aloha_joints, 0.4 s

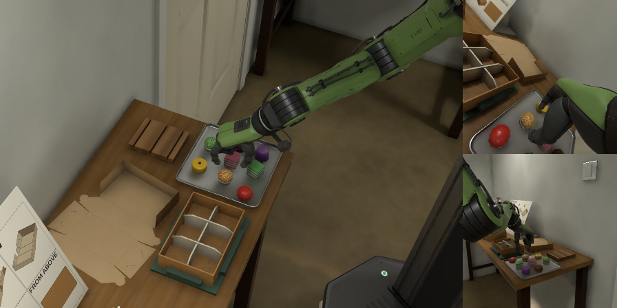R joints -7 29 101 -67 47, 434 -385 871, -2 -6 -100, 80 -60 2, 29, tips 14 16 125, 15 77 125, 6 44 74, -10 40 66. Torso joints 832. Base. Camera 1089 436 2074, -42 -52 -75, -83 54 8
[-0.130, 0.514, 1.771, -1.174, 0.817, 0.31, 0.014, 0.016, 0.125, 0.015, 0.077, 0.125, 0.006, 0.044, 0.074, -0.010, 0.040, 0.066, 0.832, 0.000, 0.000, 0.000]

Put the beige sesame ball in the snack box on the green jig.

[-0.111, 0.507, 1.744, -1.156, 0.810, 0.30, 0.014, 0.016, 0.125, 0.015, 0.077, 0.125, 0.006, 0.044, 0.074, -0.010, 0.041, 0.066, 0.832, 0.000, 0.000, 0.000]
